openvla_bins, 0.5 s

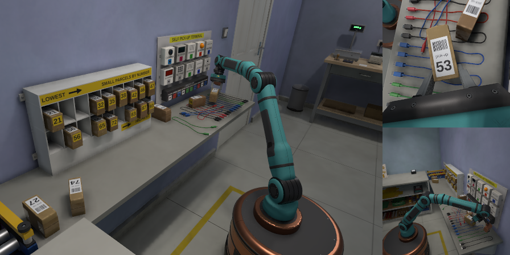R 180 -270 1971, -19 98 -2, -97 -18 17, 52. Base. Camera 728, 9 -89 -46

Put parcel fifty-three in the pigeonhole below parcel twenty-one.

126 131 114 129 119 123 112 128 128 128
